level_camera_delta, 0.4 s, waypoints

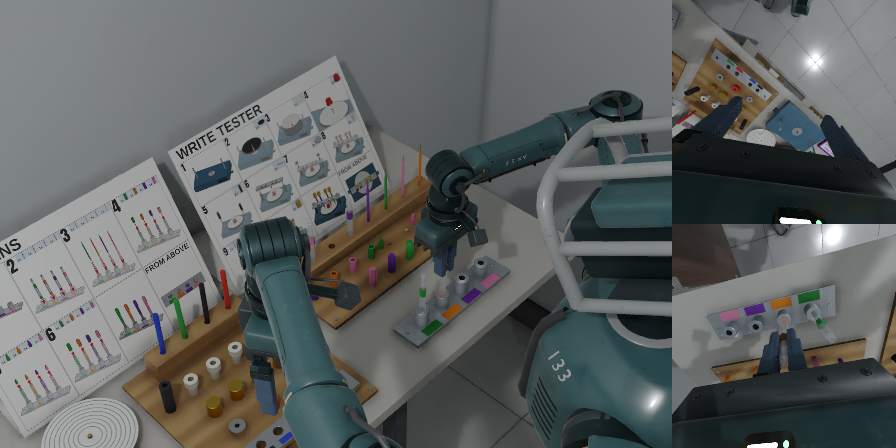R 143 1176 1188, 0 100 0, -72 0 -70, 10. L -101 931 766, 0 100 0, -27 0 -96, 110. Base. Camera 2134, -3 67 74, 100 4 0

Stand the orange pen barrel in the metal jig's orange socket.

R500507500500500500497 L500500500 B500500500
